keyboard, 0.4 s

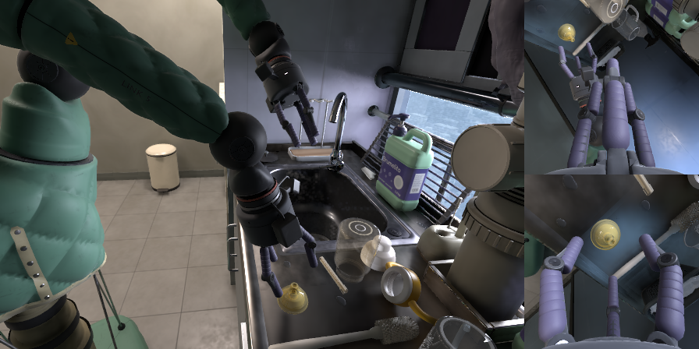R 55 349 342, 34 94 1, 94 -34 6, 76. L 91 161 496, 34 66 -67, 93 -32 15, 33. Camera 428, 1 44 90, 100 -3 0

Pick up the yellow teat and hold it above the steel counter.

R> d8 f29 s2 j6 x12
